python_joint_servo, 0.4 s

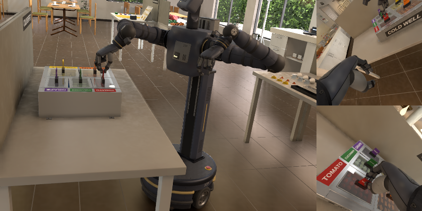R joints 103 1 -97 58 64 -90 86, 684 -8 173, 4 -4 -100, 87 -50 6, 0, tips 15 39 124, 24 54 125, 6 54 125, -10 43 56, -22 42 51. L joints 103 99 -71 129 99 -80 17, 370 371 220, 0 -1 -100, -96 26 0, 24, tips 15 -27 124, 23 -67 126, 7 -66 126, -10 -40 66, -21 -39 59. Torso joints 594. Base. Camera 1603 1252 576, -68 -65 -34, -71 70 9
right.servo_j([1.800, 0.016, -1.687, 1.019, 1.122, -1.563, 1.502])
right.gripper.move(0.000)
right.move_thumb(0.015, 0.039, 0.124)
right.move_index(0.024, 0.054, 0.125)
right.move_middle(0.006, 0.054, 0.125)
right.move_ring(-0.010, 0.043, 0.056)
right.move_little(-0.022, 0.042, 0.051)
left.servo_j([1.796, 1.735, -1.234, 2.258, 1.724, -1.399, 0.305])
left.gripper.move(0.024)
left.move_thumb(0.015, -0.027, 0.124)
left.move_index(0.023, -0.067, 0.126)
left.move_middle(0.007, -0.066, 0.126)
left.move_ring(-0.010, -0.040, 0.066)
left.move_little(-0.021, -0.039, 0.059)
torso.move(0.594)
base.move(0.000, 0.000, 0.000)

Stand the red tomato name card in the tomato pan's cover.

right.servo_j([1.803, 0.015, -1.685, 1.017, 1.123, -1.564, 1.499])
right.gripper.move(0.008)
right.move_thumb(0.015, 0.035, 0.124)
right.move_index(0.024, 0.058, 0.125)
right.move_middle(0.007, 0.059, 0.126)
right.move_ring(-0.010, 0.044, 0.056)
right.move_little(-0.021, 0.042, 0.051)
left.move_middle(0.007, -0.067, 0.126)
left.move_little(-0.022, -0.040, 0.059)
